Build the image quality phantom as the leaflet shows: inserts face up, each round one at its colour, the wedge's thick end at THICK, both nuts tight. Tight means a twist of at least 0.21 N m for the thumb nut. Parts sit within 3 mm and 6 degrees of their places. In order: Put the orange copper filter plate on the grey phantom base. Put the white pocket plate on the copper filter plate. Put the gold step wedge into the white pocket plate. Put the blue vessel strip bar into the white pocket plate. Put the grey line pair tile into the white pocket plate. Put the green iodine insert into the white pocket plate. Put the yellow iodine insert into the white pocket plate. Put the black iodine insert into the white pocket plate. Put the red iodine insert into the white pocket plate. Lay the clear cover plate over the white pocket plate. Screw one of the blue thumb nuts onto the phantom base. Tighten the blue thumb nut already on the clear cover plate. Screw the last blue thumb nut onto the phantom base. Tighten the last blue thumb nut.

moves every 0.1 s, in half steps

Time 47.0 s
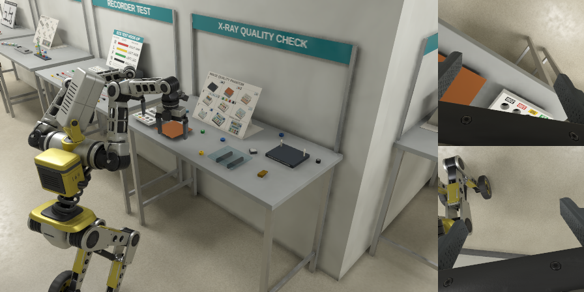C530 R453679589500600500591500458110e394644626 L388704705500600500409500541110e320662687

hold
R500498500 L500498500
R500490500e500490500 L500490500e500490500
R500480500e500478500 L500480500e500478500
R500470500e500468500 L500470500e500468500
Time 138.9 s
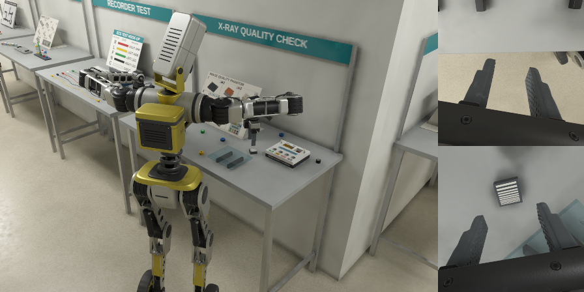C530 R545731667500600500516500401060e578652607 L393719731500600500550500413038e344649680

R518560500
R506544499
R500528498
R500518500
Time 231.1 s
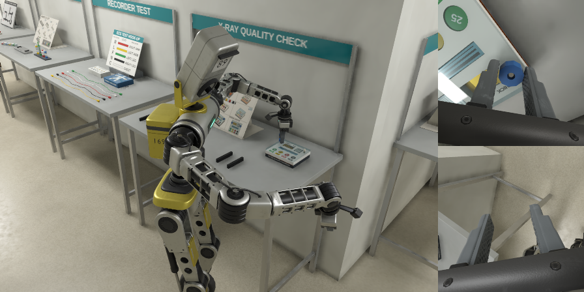C530 R596711492529585544479550416045e510660453 L584732675499600500507500600037e517657691

hold
hold
L500500502500492500500
L500500502500456500500
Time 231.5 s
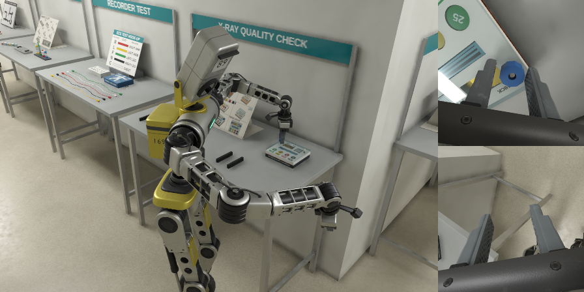C530 R596711492529585544479550416045e510660453 L584732675499600500504500600036e517657691

L500500500500418500500
L500500500500402500500
L500500500500398500500
L500500500500398500500
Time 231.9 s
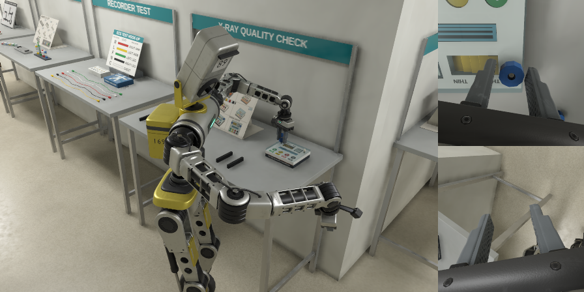C530 R596711492529585544479550416045e510660453 L584732675499600500439500579036e517657691

L500500500500398500500
L500500500500398500500
L500500500500398500500
L500500500500398500500
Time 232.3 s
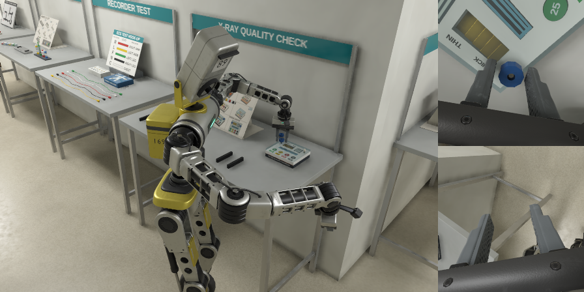C530 R596711492529585544479550416045e510660453 L584732675500600500401500513036e517657691

L500500500500398500500
L500500500500398500500
L502500500500398500500
L500500500502398500500
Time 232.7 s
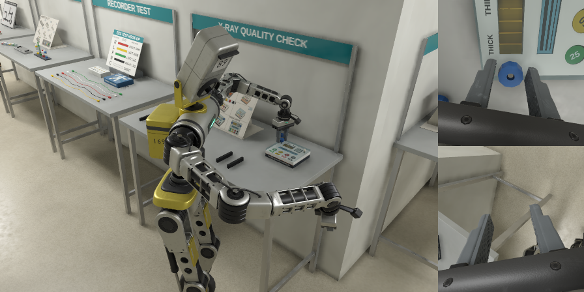C530 R596711492529585544479550416045e510660453 L584732675500600499421499439036e517657691

L500500500502398500500
L500500500500398500500
L500500500500404500500
L500500500500440500500
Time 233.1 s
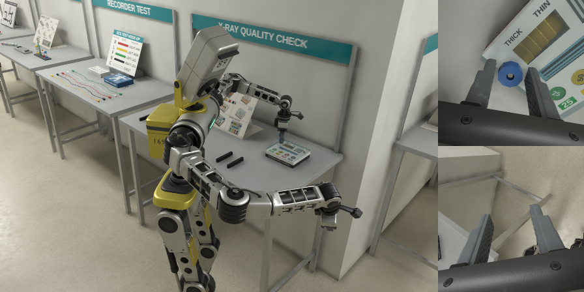C530 R596711492529585544479550416045e510660453 L584732675500600500485500401036e517657691

hold
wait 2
L500500500500500500464
hold
hold
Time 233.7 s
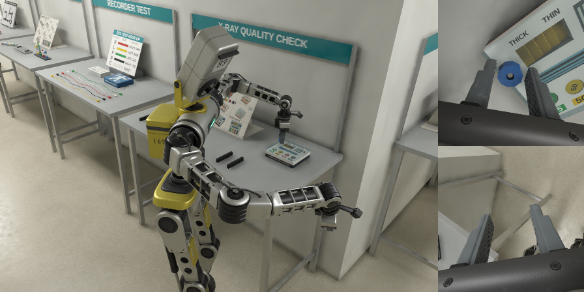C530 R596711492529585544479550416045e510660453 L584732675500600500494500400036e517657691

hold
hold
hold
L500500500500520500500
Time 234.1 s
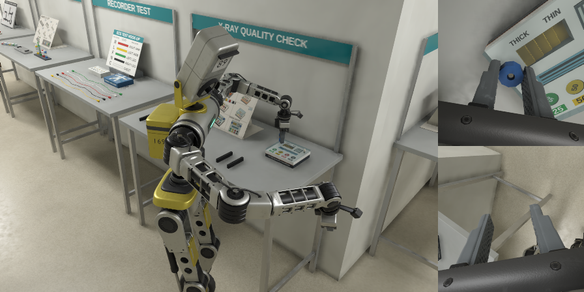C530 R596711492529585544479550416045e510660453 L584732675500600500492500400027e517657691

L500500498500558500500
L500500498500584500500
L500500498500590500500
L500500498500590500500
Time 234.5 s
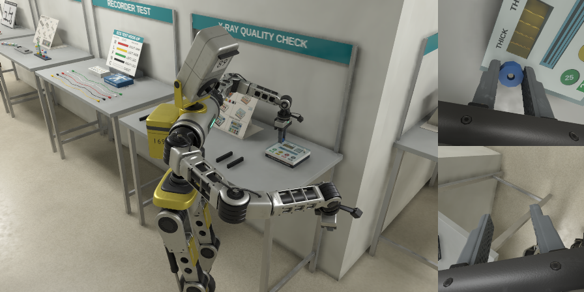C530 R596711492529585544479550416045e510660453 L584732675500600500436500423027e516658691

L500500498500590500500
L500500498500592500500
L500500500500592500500
L500500500500570500500
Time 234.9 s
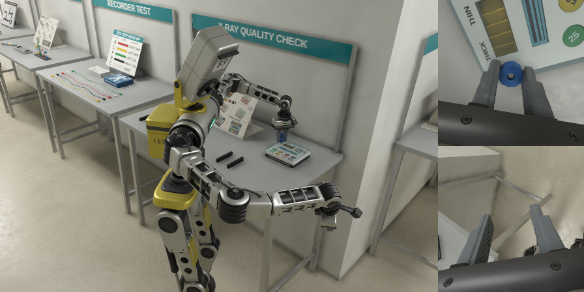C530 R596711492529585544479550416045e510660453 L584732675500600500402500481027e516658691

L500500500500532500500
hold
hold
L500500500500542500500
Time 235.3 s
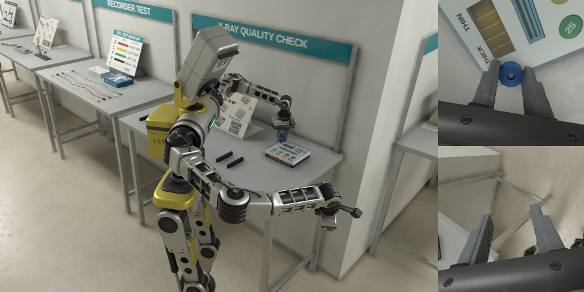C530 R596711492529585544479550416045e510660453 L584732675500600500400500493027e516658691

L500500500500582500500
L500500500500594500500
L500500500500588500500
L500500500500556500500
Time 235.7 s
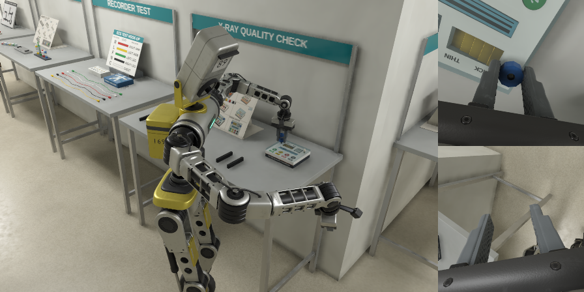C530 R596711492529585544479550416045e510660453 L584732675500600500416500555027e516657691

hold
hold
hold
L500500500500538500500
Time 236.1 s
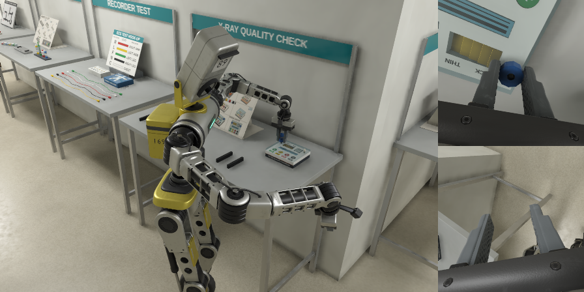C530 R596711492529585544479550416045e510660453 L584732675500600500421500561027e516657691

L500500500500570500500
L500500500500552500500
hold
hold
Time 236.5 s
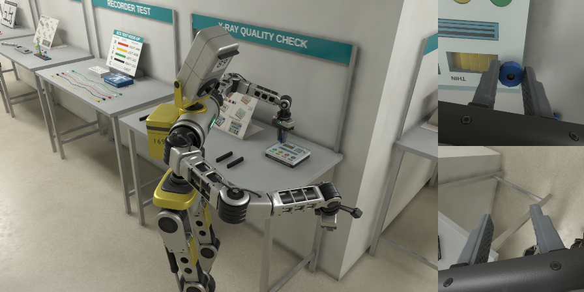C530 R596711492529585544479550416045e510660453 L584732675500600500441500581027e516657691

hold
L500500500500502500523
hold
hold
hold
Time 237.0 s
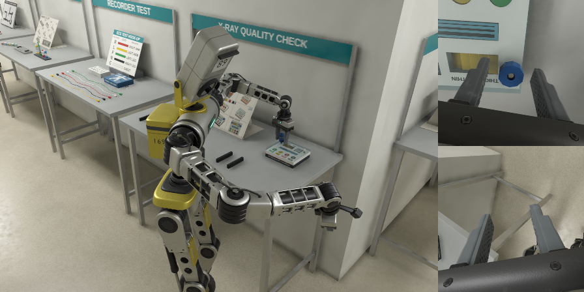C530 R596711492529585544479550416045e510660453 L584732675500600500442500582050e516658691

L500490500
L500474500
L503462512500498500500
L505462534500494502500
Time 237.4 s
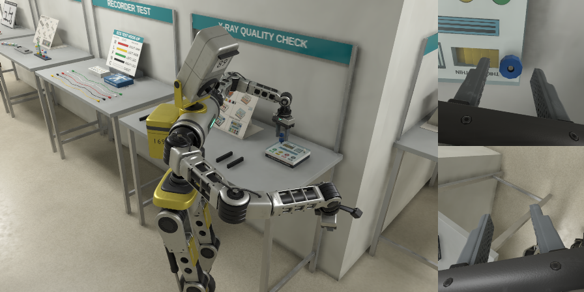C530 R596711492529585544479550416045e510660453 L584727676500600500442500581050e516656691

L509472561500484500500
L515488587500472500500
L517504601500464500500
L517520603500460500500
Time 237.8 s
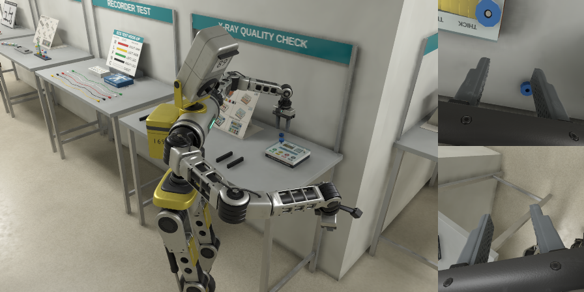C530 R596711492529585544479550416045e510660453 L587724694500600500427500569050e516656691

L516528591500464500500e531524487
L512530569500472500500e531520485
L508520543502482500500e521518488
L502512518502492500500
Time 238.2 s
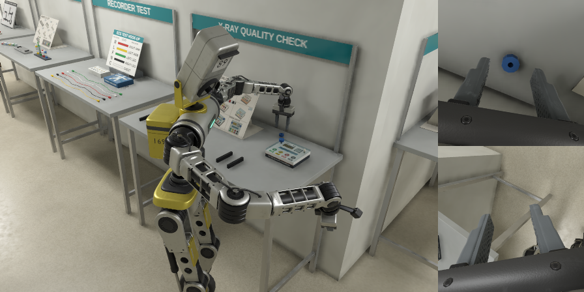C530 R596711492529585544479550416045e510660453 L589729709499600499414500551050e522661688

hold
hold
Re500510500 L507532511502504500500e513526493
L512562519500508500500e528548480
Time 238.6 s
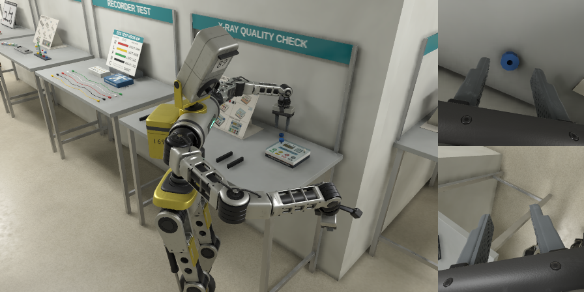C530 R596711492529585544479550416045e510661453 L590730710500600500414500551050e523664687

L511560511e526538480
L503542506
L500528502
L500520500
